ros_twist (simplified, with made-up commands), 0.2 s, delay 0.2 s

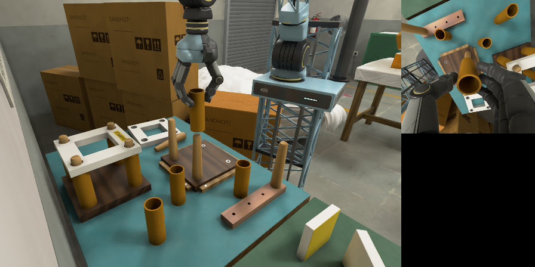R 650 -77 1219, 1 0 -100, 79 -61 1, 43, tips 0 -33 175, 30 27 177, 0 33 178, -30 26 177. Base. Camera 1185 343 1453, -70 -53 -47, -60 80 0

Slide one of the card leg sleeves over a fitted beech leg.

twist: {linear: {x: 0.001, y: -0.002, z: -0.095}, angular: {x: 0.02, y: 0.02, z: 0.00}}
gripper: {position: 0.028}
thumb: {thumb_x: 0.000, thumb_y: 0.000, thumb_z: 0.000}
index: {index_x: 0.000, index_y: 0.000, index_z: 0.000}
middle: {middle_x: 0.000, middle_y: 0.000, middle_z: 0.000}
ring: {ring_x: 0.000, ring_y: 0.000, ring_z: 0.000}
cmd_vel: {linear: {x: 0.000, y: 0.000}, angular: {z: 0.00}}
